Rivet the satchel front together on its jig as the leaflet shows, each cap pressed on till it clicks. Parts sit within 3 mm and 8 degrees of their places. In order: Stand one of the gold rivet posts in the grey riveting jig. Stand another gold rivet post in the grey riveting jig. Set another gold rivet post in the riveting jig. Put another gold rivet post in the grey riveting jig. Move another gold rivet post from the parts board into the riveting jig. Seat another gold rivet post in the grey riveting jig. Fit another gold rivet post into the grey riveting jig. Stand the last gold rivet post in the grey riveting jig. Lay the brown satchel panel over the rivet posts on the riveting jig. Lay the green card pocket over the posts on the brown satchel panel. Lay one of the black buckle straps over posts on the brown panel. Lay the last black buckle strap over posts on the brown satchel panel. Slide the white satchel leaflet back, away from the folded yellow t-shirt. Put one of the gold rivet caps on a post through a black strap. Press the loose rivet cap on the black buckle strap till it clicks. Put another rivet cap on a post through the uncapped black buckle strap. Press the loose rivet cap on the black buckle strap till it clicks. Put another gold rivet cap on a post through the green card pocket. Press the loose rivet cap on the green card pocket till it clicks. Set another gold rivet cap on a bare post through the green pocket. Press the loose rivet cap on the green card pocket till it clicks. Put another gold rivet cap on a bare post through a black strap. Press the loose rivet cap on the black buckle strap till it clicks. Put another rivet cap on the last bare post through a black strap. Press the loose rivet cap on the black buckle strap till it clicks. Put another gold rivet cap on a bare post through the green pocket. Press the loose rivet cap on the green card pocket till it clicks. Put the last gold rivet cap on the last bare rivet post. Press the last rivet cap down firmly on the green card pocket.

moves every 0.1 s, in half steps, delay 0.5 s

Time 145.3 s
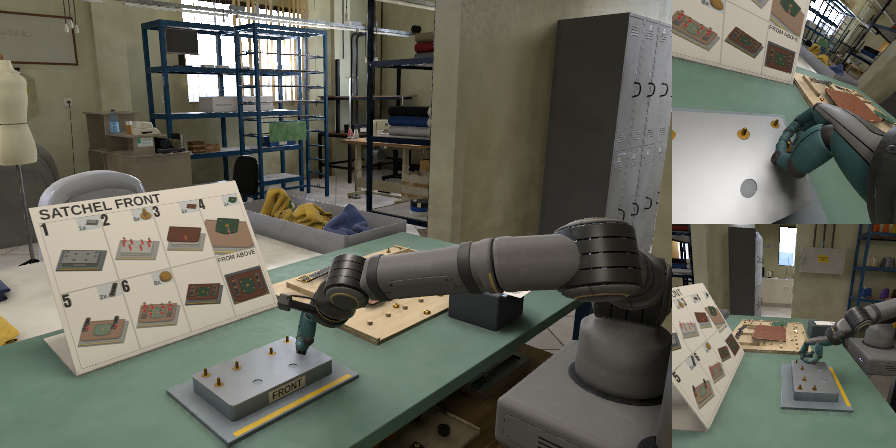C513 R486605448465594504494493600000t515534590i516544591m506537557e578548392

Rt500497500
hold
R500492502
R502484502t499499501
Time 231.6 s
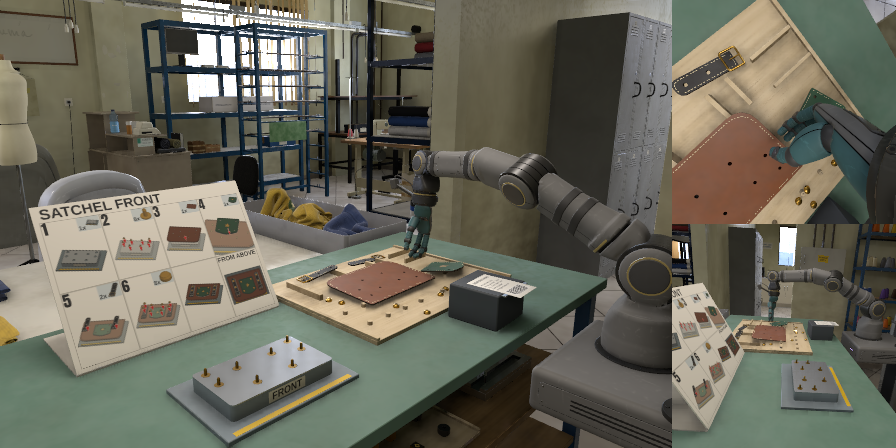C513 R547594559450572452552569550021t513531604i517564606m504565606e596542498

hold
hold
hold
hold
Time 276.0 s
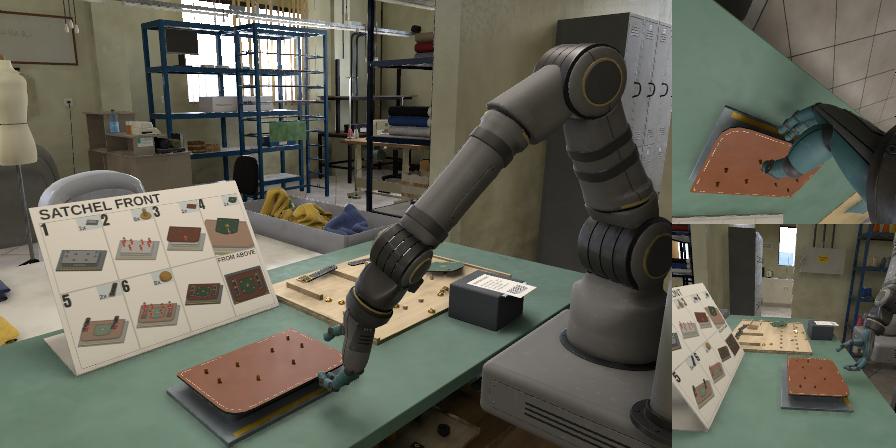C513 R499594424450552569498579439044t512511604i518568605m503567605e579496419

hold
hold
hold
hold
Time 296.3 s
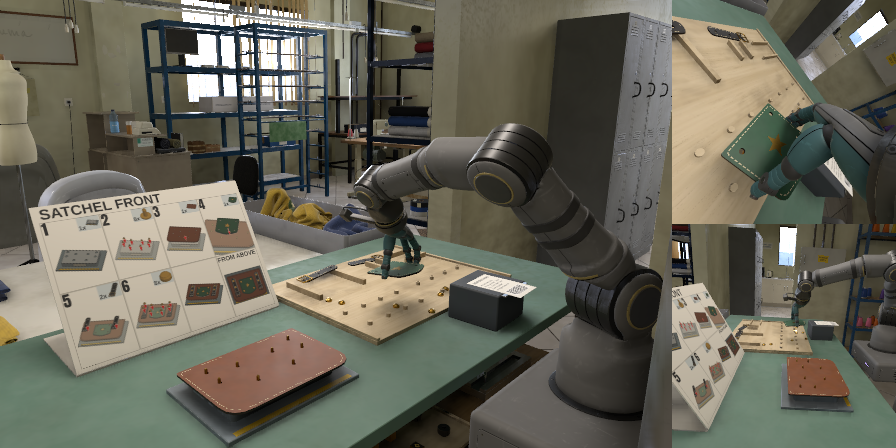C513 R533589502500600499564500577080t512486602i518592603m503592604e559523416

R450500419504508502500
R464500440
R482500469500502500500
hold
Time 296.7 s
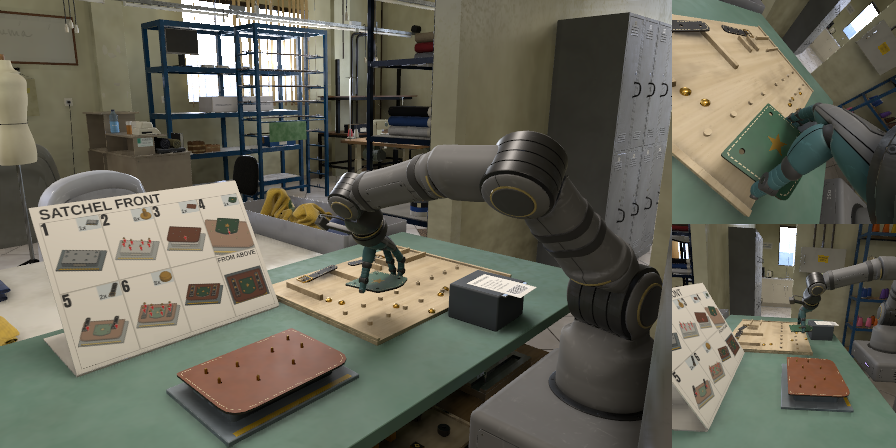C513 R520589481497600503569500573080t512486602i518592603m503592604e561526404

hold
hold
hold
hold
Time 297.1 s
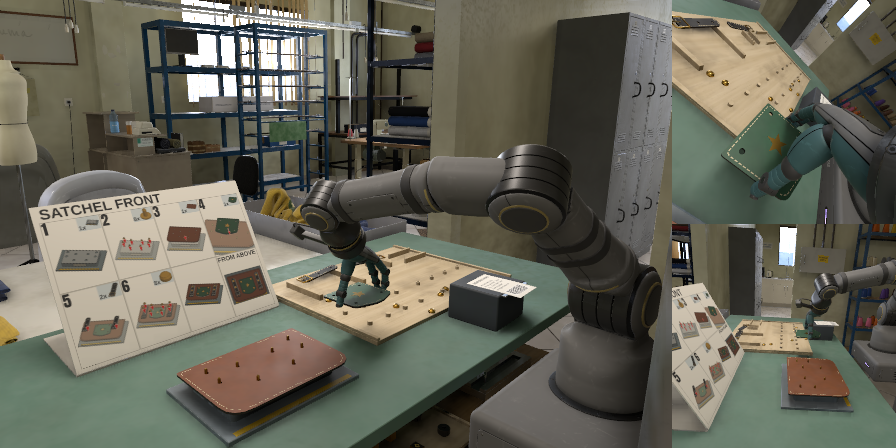C513 R512589468496600506572499570080t512486602i518592603m503592604e560529400

hold
R502498504
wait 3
B500501500
B500508500
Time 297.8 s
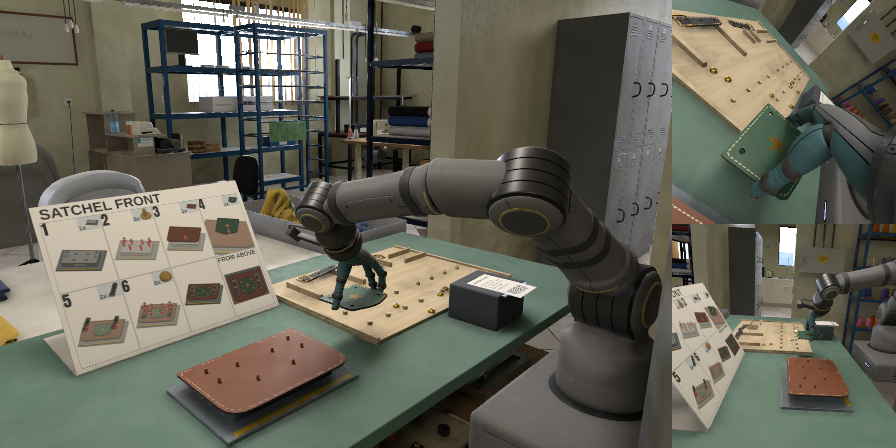C513 R511589466496600505572499569080t512486602i518592603m503592604e560529400

B500520500
B500535500
B500548500
B500557500
B500562500
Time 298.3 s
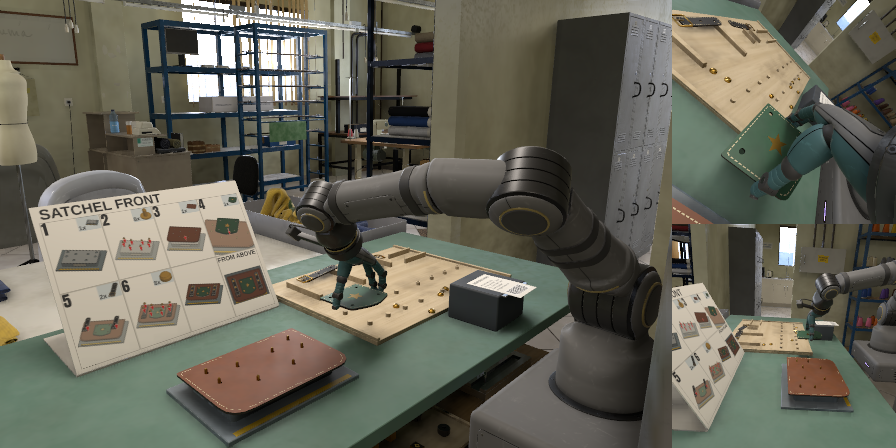C513 R511589466496600505572499569080t512486602i518592603m503592604e560529400

B500562500
Rt502510503i500490503m500497501 B501558500
B501551500
B500540500
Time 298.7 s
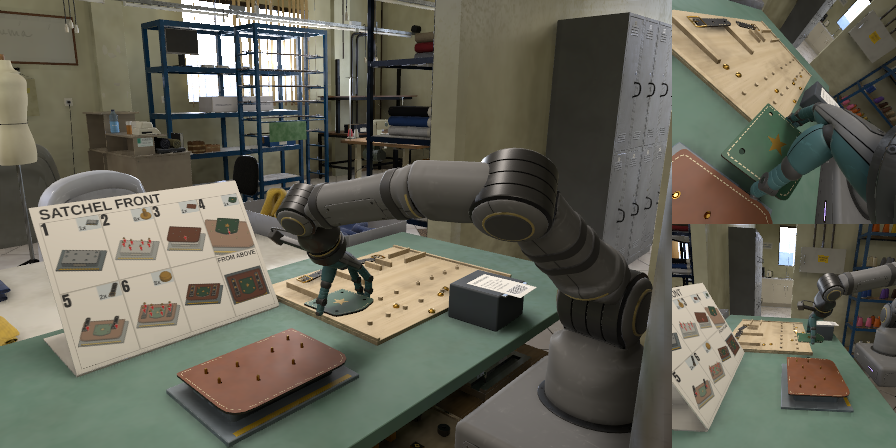C513 R502589458496600505572499569080t512486602i518592603m503592604e551529391

B500525500
Rt499511503i499491503 B500510500
hold
hold
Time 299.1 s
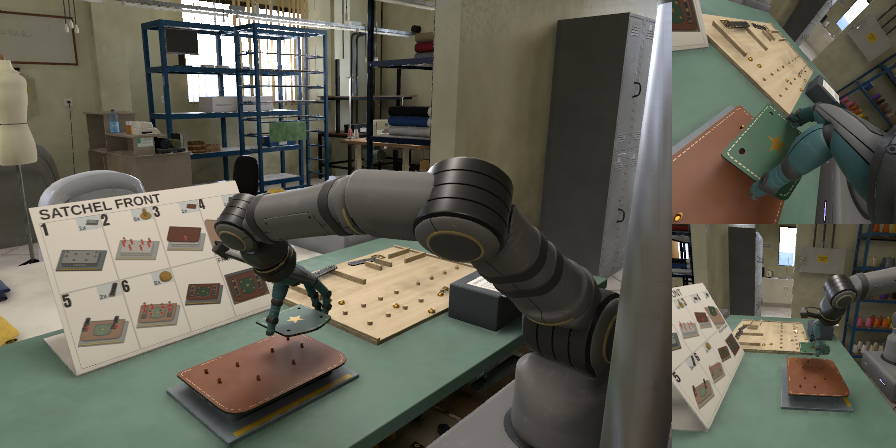C513 R484589440496600505572499569080t513486602i518592603m503591604e533529374

hold
hold
hold
R500506502
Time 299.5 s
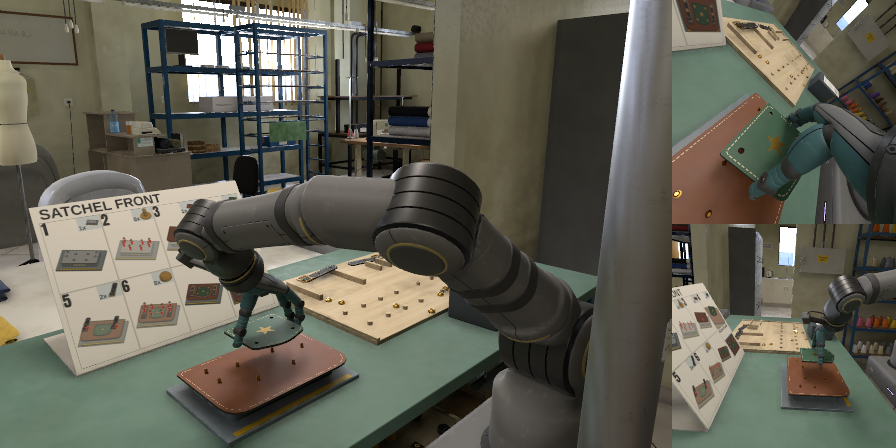C513 R475589432496600505572499569080t514486602i518591603m503591604e524529366

R498540498
R496574496
R498568498500500502500
R500536500
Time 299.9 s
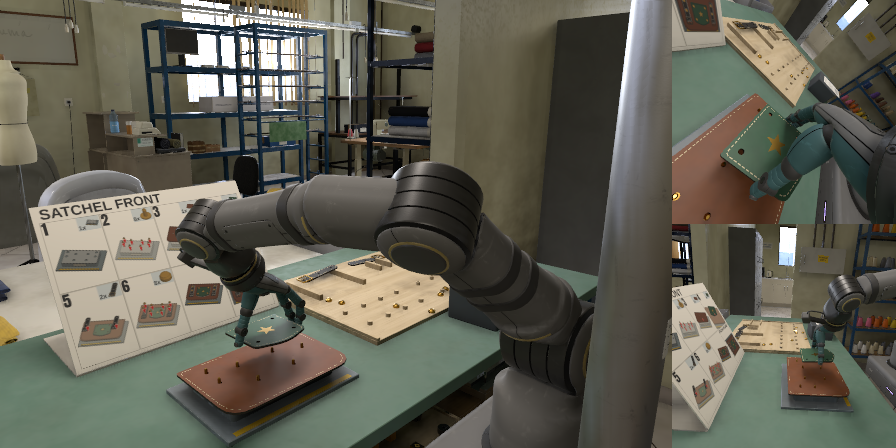C513 R476589432496600505572499569080t513486602i518591603m503591604e524529366

hold
hold
hold
hold
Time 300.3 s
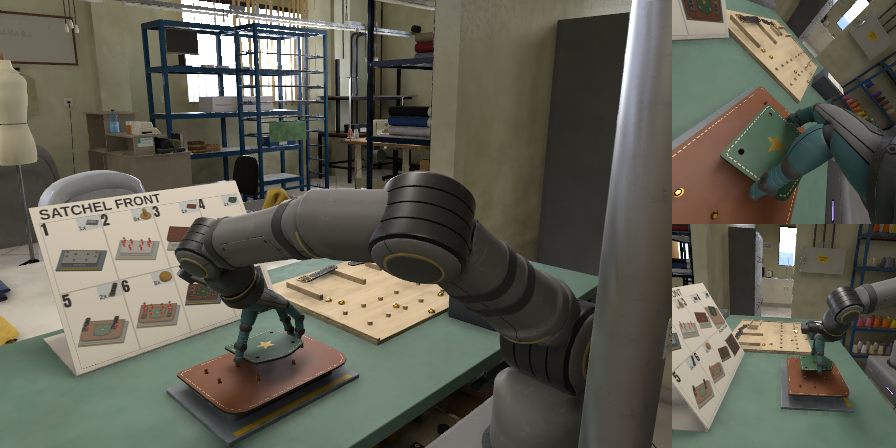C513 R475597432496600505572499569080t513486602i518591603m503591604e523531366

hold
R502504504502502500500
R502508504504502500500
R502510504
R500508502
R500506504
R498504504
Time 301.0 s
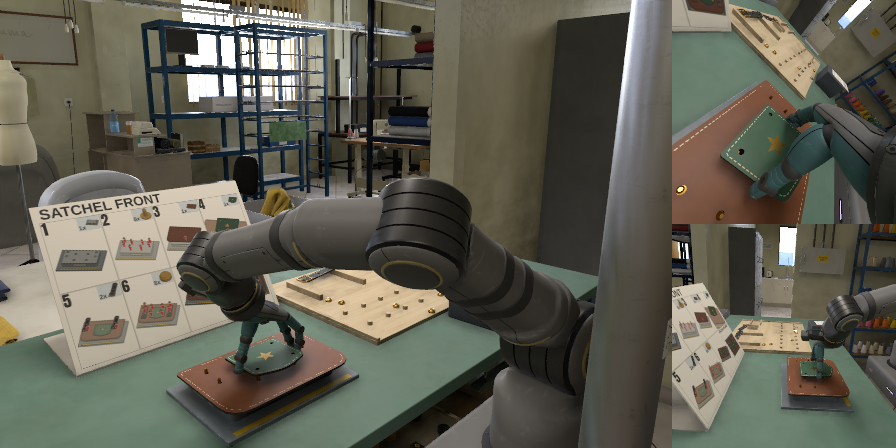C513 R475599432495600505572500569080t513486602i518591603m503591604e522532365

R500502502
R500502500
R502502498500500500500
R504502500
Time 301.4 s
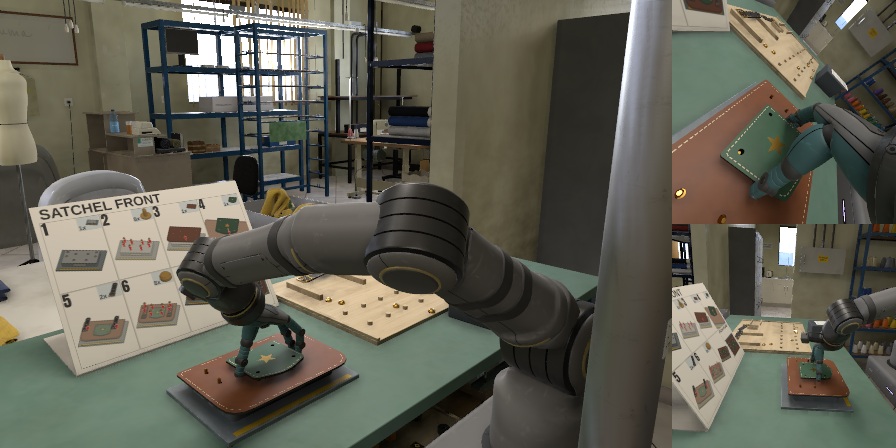C513 R475601432496600507573498569080t513486602i518591603m503591604e521533364

hold
R504502504
hold
R502502506
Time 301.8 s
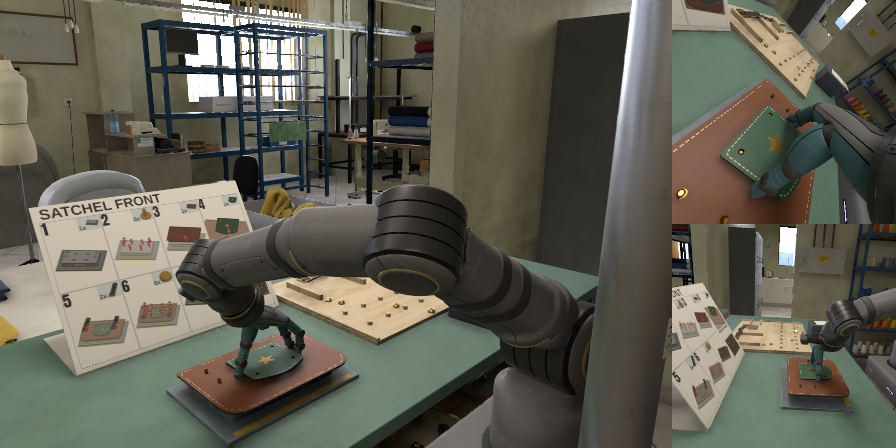C513 R475601432496600507573498569080t513486602i518591603m503591604e521534364

R500502504
R498502504
R498502502
R500502500
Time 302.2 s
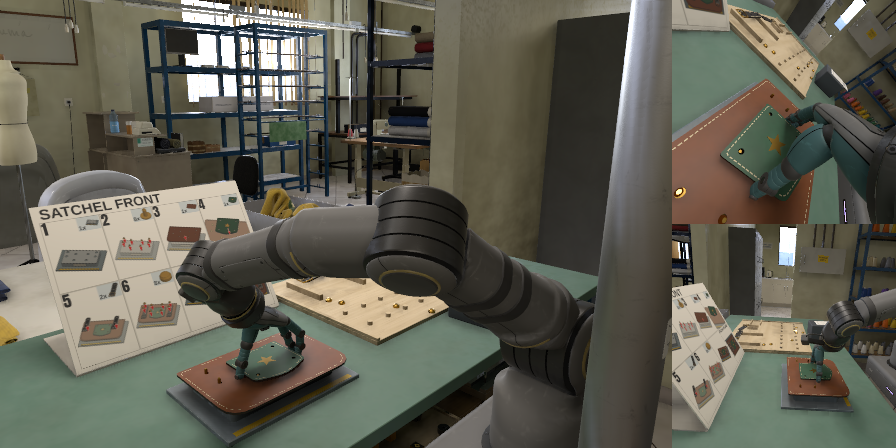C513 R475602432496600508572497569080t513486602i518591603m504591604e521534364

hold
R502502502
hold
hold
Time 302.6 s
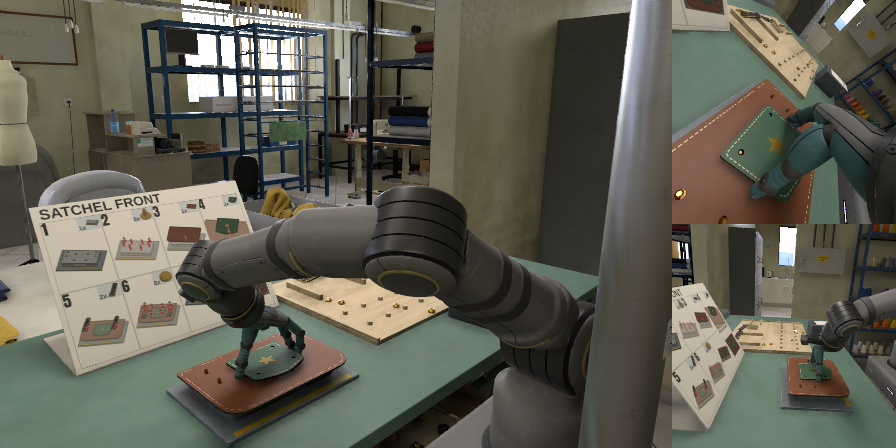C513 R475602432496600508573497569080t513486602i518591603m503591604e521534364

Rt500506501i500496501m500499500
Rt500501500i500499500m500501500
Rt500499499i500501499
Rt500497498i500501499m500502499
Rt500497498i500502499m500503498
Rt500497499i500503499m500504498
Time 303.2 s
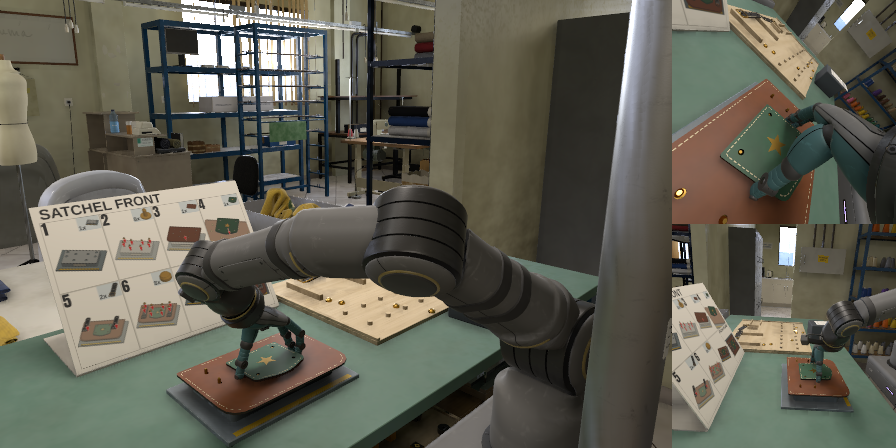C513 R475602432496600508573497569080t513486602i518591603m503591604e521534364

Rt500497498i500504497m500506497
Rt500498499i500503498m500503499
hold
Rt500501500
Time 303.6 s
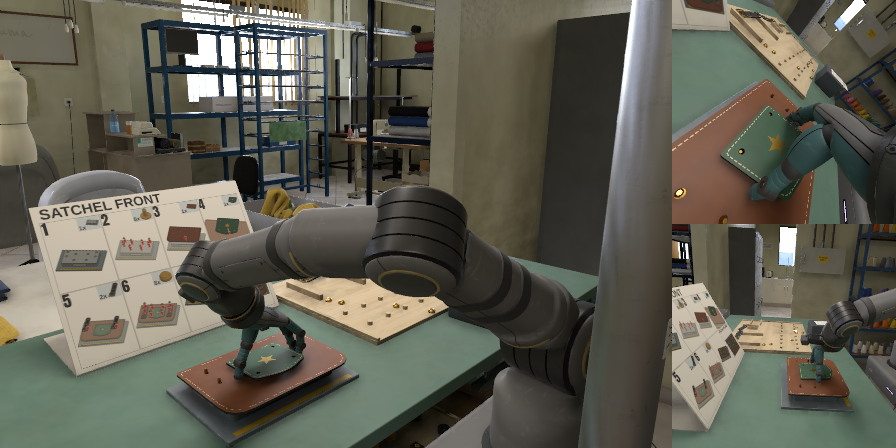C513 R475602432496600508573497569080t513484600i518593602m503592603e521534364

R502494502t500501500
R502482502
R502468502
R500456502
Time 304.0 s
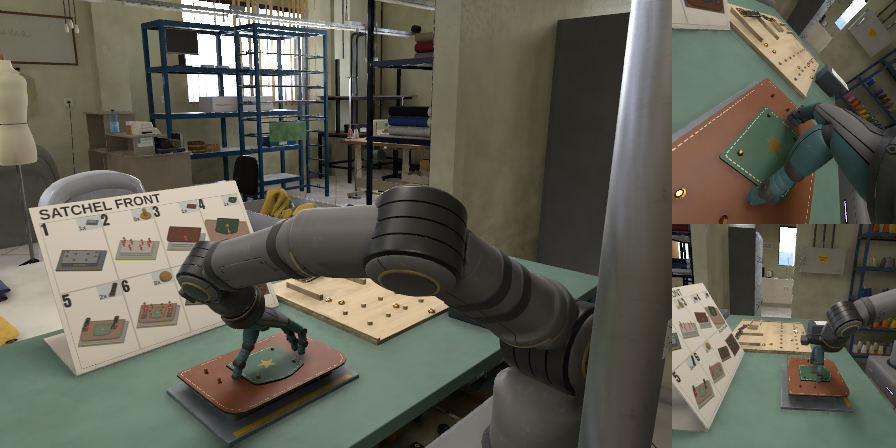C513 R475602432496600507573498569080t513481599i518597600m503598601e521534364

R500454502
R500462502
R500476502
hold
R502494504
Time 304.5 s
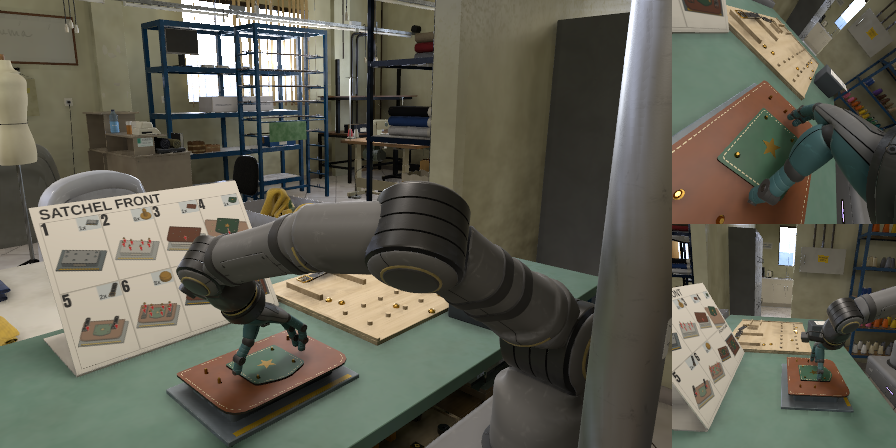C513 R475599432496600507573498569080t513482599i518598599m503597601e522533364

R502498504
hold
hold
Ri500499500
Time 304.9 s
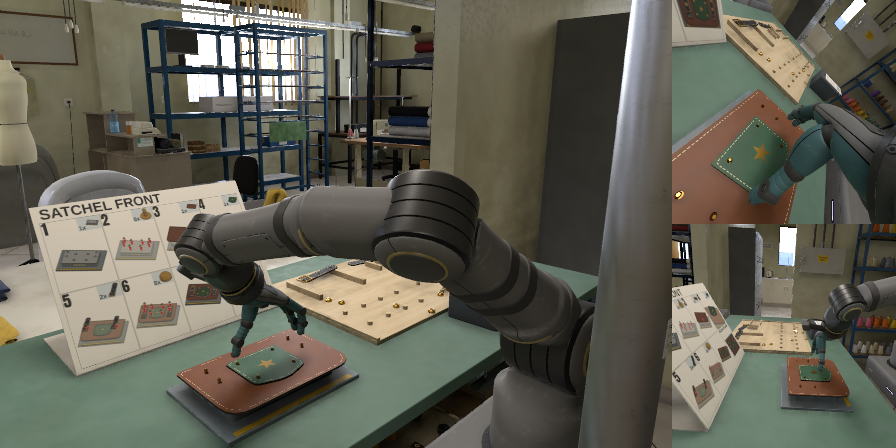C513 R475593432496600507573498569080t513482599i518598599m503597601e523530365

Rt500500501i499498501m500494501
Rt500503502i497496502m500473499
Rt500506504i496494504m501451484
Rt500507504i496494504m501450467
Rm501469465
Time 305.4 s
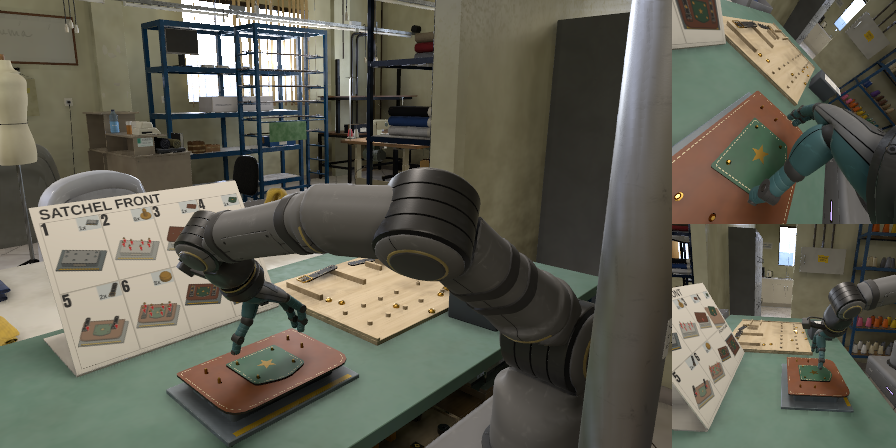C513 R475592432496600507573498569080t513482599i518598600m503597601e524530365

hold
hold
Rm500499497
hold
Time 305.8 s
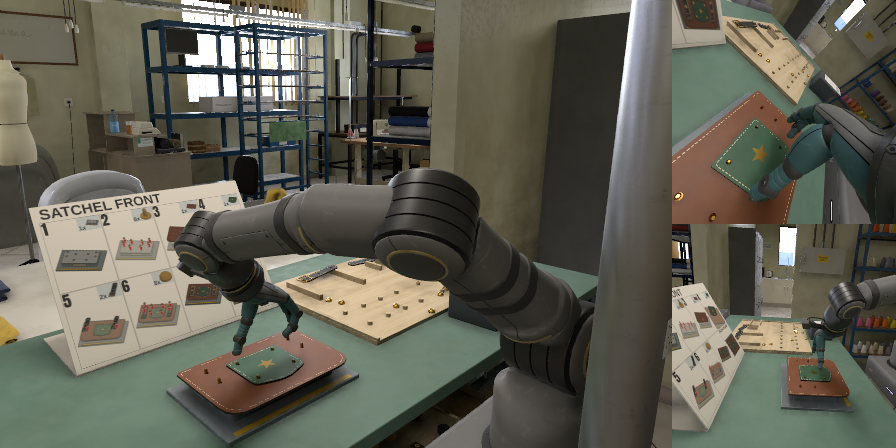C513 R475592432496600507573498569077t513485601i515593602m504557593e523530365

R500494502t500509501i500495501m500500499
R500482502t500512497i500490497
R502476502t500515491i500488492
R502482502t500513487i500490488
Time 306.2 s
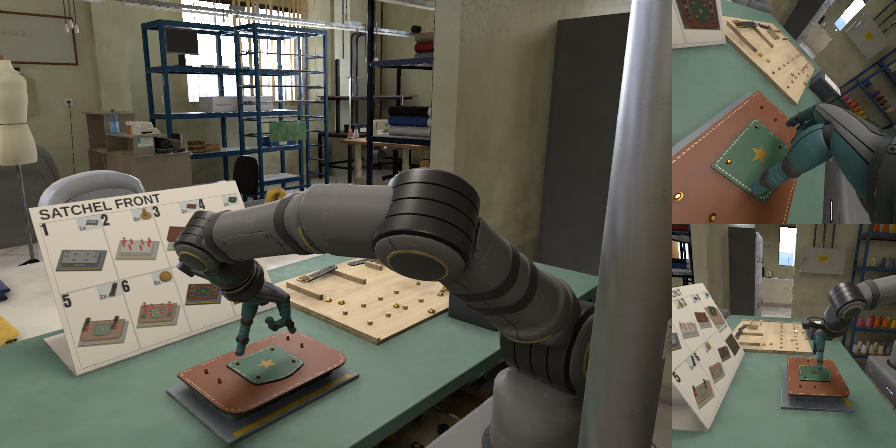C513 R475592432496600507573498569061t513489603i513588604m505537564e523530365

Rt500508491i500493491
Rt500505499i500495499m500500499
Rt500499499i500500498m501500500
Rt500502498i500500499
Rt500510497i501490497m500500498
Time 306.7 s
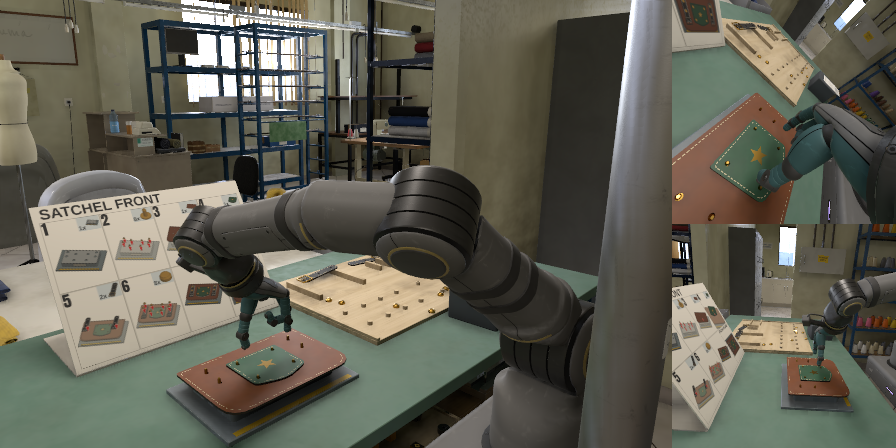C513 R475590432496600507573498569041t513502601i513576603m505537563e524529366

Rt500501498i500499497m499500500 B500497500
Ri500501498 B500489500
Rm500500501 B500479500
B500469500
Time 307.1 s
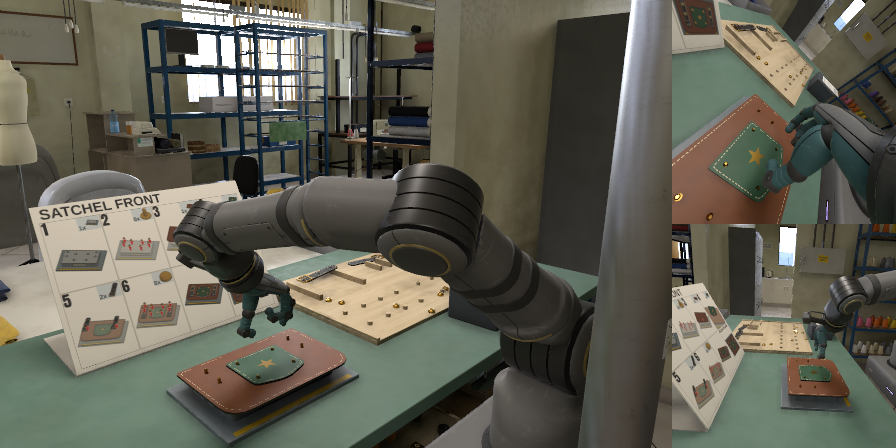C513 R475589432496600507573498569030t513510594i513569595m505537562e524529366

B500460500
B500452500
B500445500
B500439500
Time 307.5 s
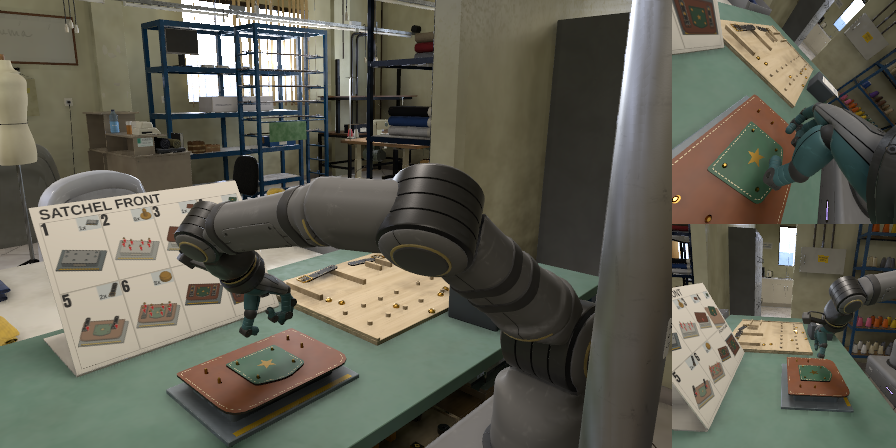C513 R476589433496600507573498569026t513513591i513567592m505537562e525529367

B500434500
B500430500
B500428500
B500427500
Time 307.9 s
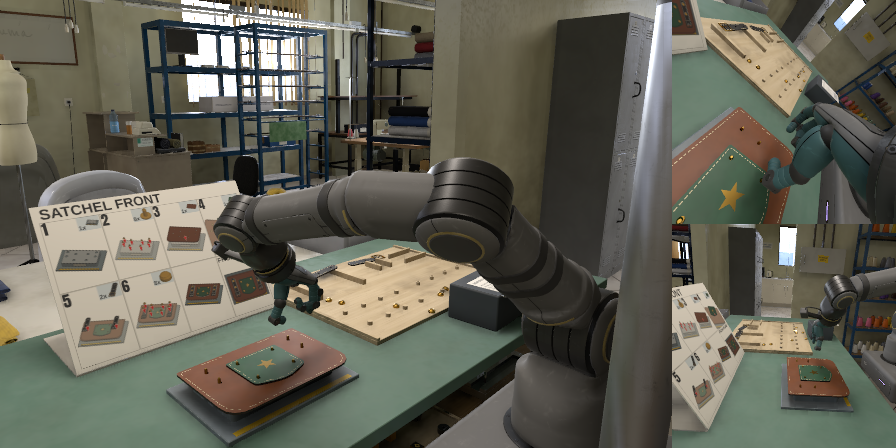C513 R488589444496600507573498569029t513511590i513568591m505537562e537529378

B500427500
B500429500
B500432500
B500436500
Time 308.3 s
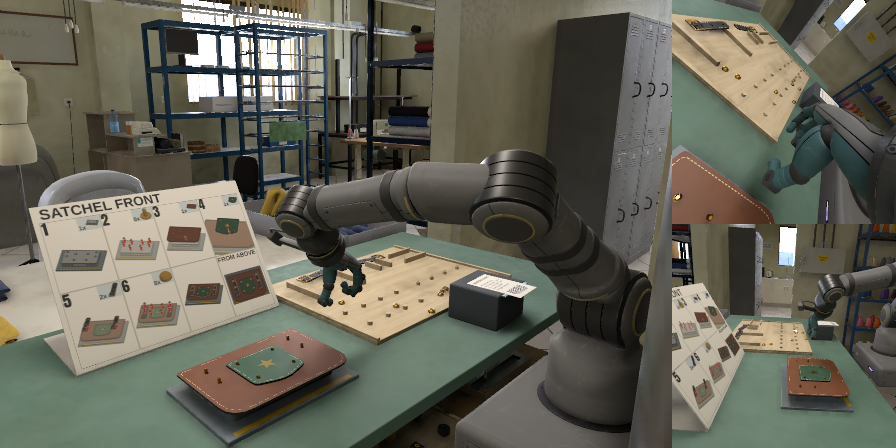C513 R507589462496600507573498569029t513511590i513568591m505537562e556529396

B500442500
B500449500
B500457500
B500465500
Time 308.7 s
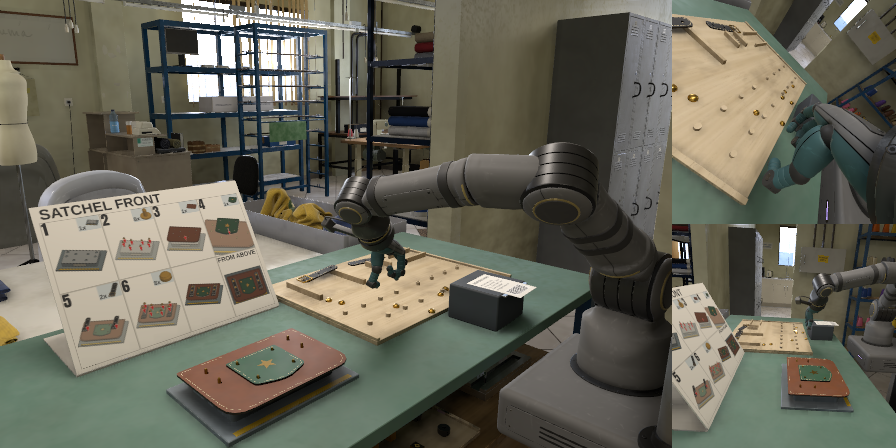C513 R529589483496600507573498569029t513511590i513568591m505537562e577529417

B500474500
B500484500
hold
hold
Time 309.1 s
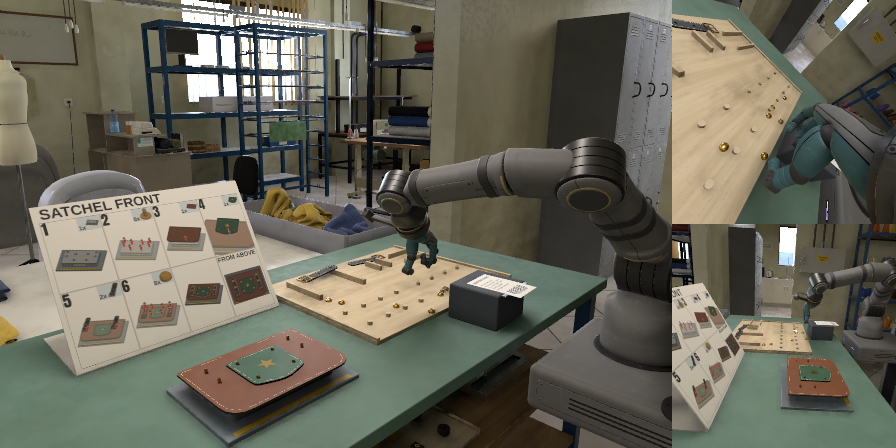C513 R546589500496600507573498569029t513511590i513568591m505537562e595529433

hold
hold
hold
hold
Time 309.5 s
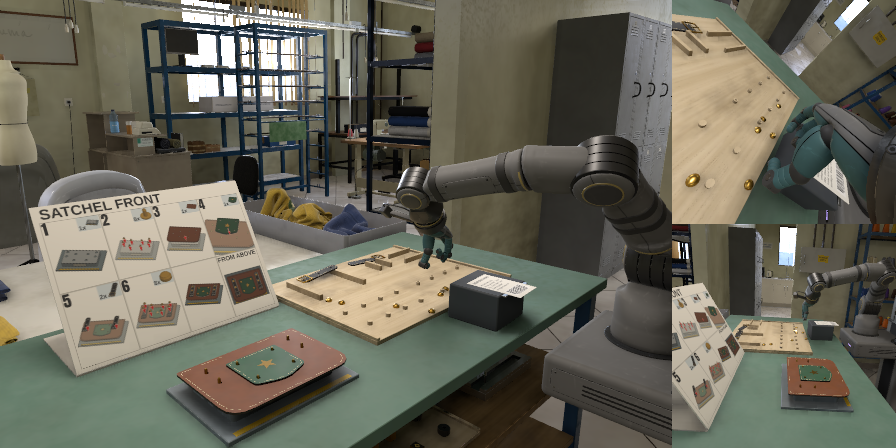C513 R555589508496600507573498569029t513511590i513568591m505537562e603529441

R498500506500498500500
R490500525500490500500
R479500548500480498500
R467498577498470498500
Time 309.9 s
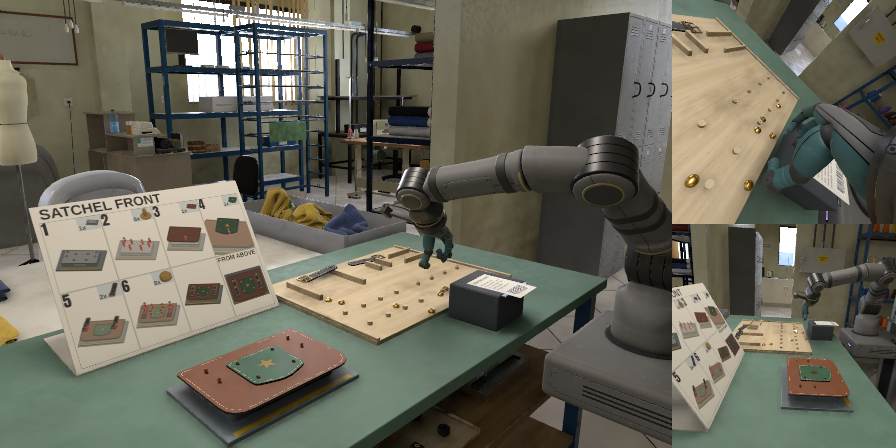C513 R554589508496600507573498569029t513511590i513568591m505537562e603529442

R461498595498462498500
R457498603498456498500
R459500605500454498500
R461500605500452498500
R463498605502452500500
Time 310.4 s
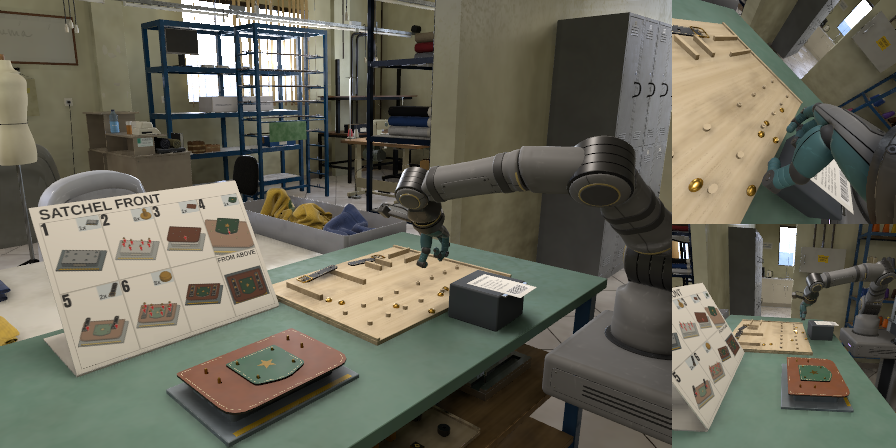C513 R553589511496600507569498573029t513511590i513568591m505537562e602530443

R465498603502454500500
R469498600502454500500
R473498598500454498500
R477498596500452498500
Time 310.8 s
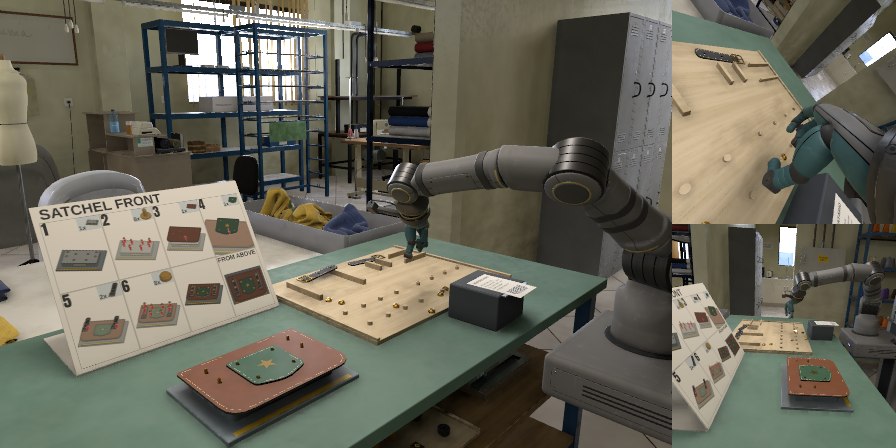C513 R545589528497600504549498587029t513511590i513568591m505537562e597531453

R481498594502454498500
R482500591502454500500
R488500589502454500500
R492500587502452500500
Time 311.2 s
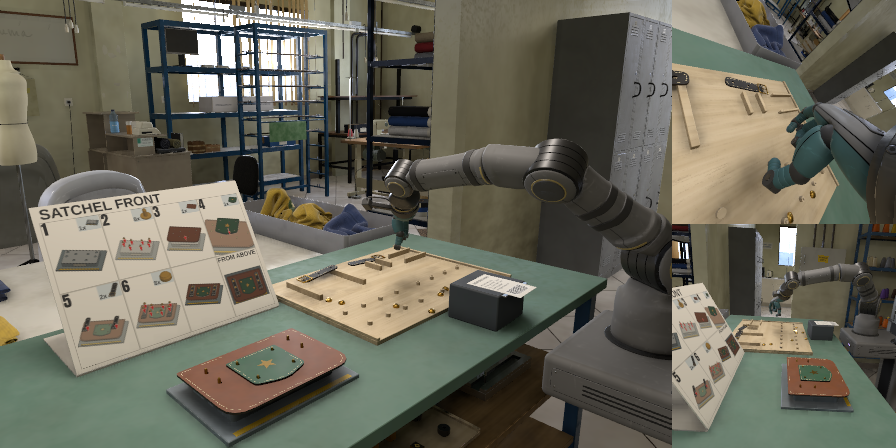C513 R538589548497600504519497598029t513511590i513568591m505537562e594533469

R498498582502452500500
R502498580502454500500
R506500580502454498500
R509508576502456498500
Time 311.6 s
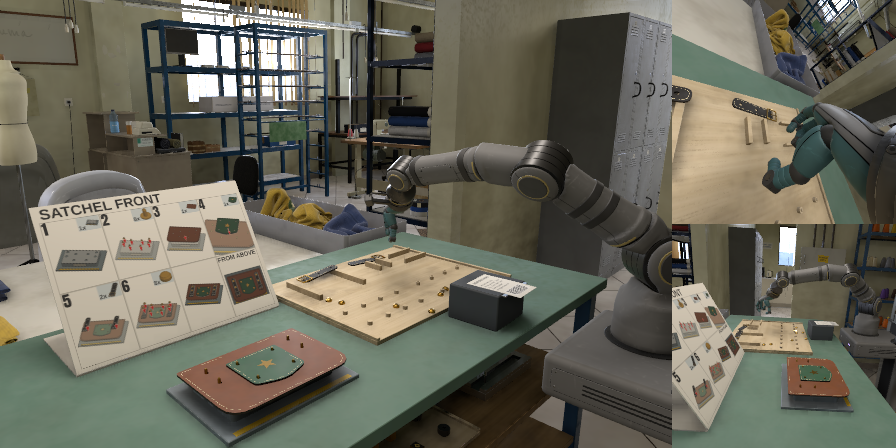C513 R535589563499600503494497600029t513511590i513568591m505537562e594534479

R507532566502466500500
R502558554
R497564538500492502500
R496550524
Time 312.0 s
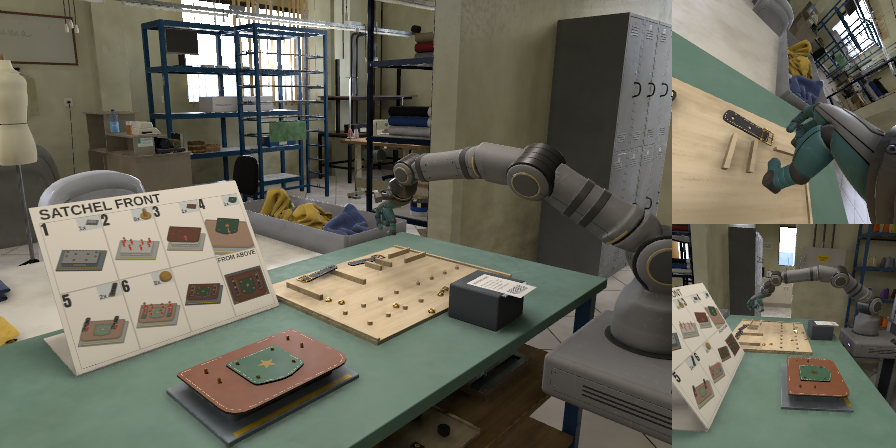C513 R534589578499600504466496594029t513511590i513568591m505537562e598537493

R499526514
hold
R500502502
hold
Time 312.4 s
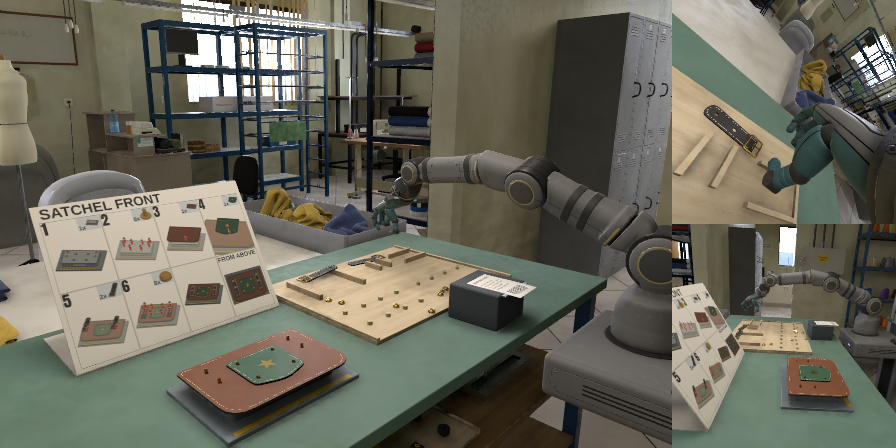C513 R535594590499600505446496584029t513511590i513568591m505537562e601545506

hold
hold
hold
hold
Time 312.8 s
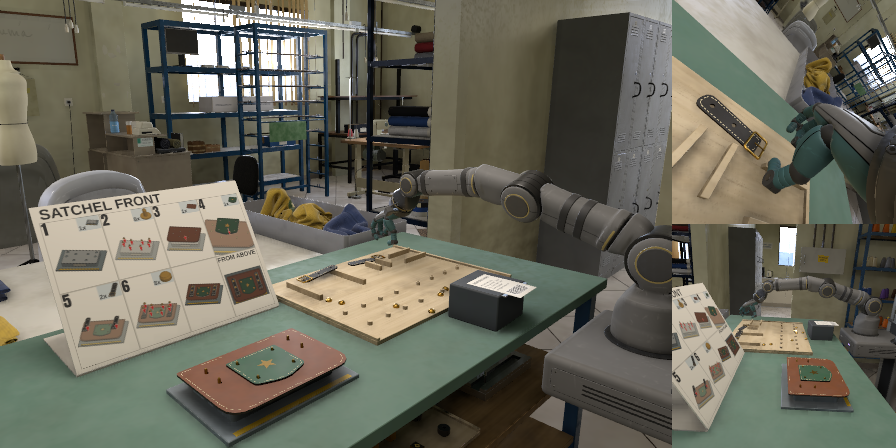C513 R534600593499600504445496584029t513511590i513568591m505537562e601552510

hold
R502498500
hold
hold
R500498500
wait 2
R496510496
R492524495500500502500
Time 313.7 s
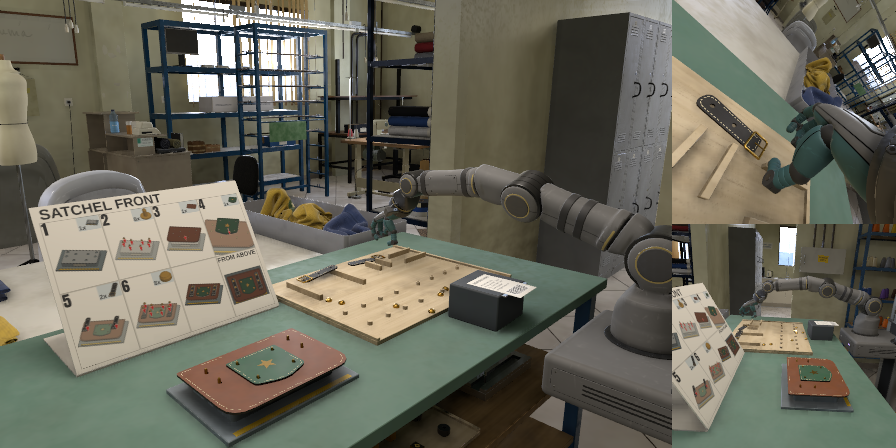C513 R534601593498600504445496584029t513511590i513568591m505537562e601551510

R485538491
R485544491502500502500
R487540493
R494532496
R500522500
R502516502
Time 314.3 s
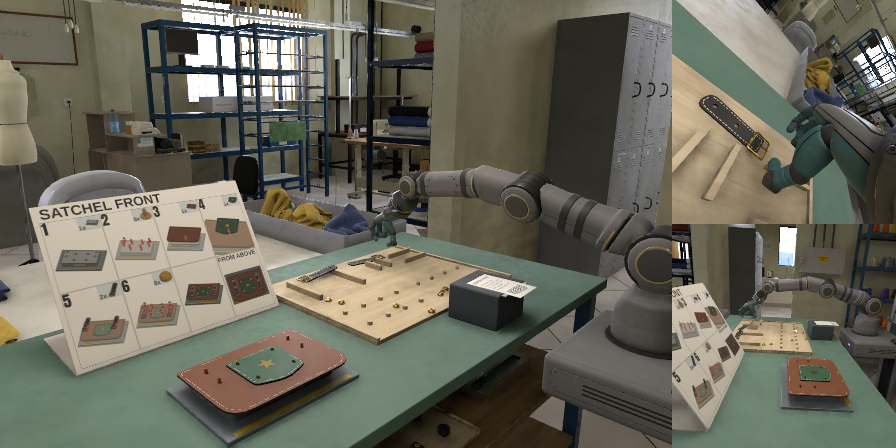C513 R533603592498600504445495584029t513511590i513568591m505537562e600552509

hold
hold
hold
R500500500t500502500i500497500
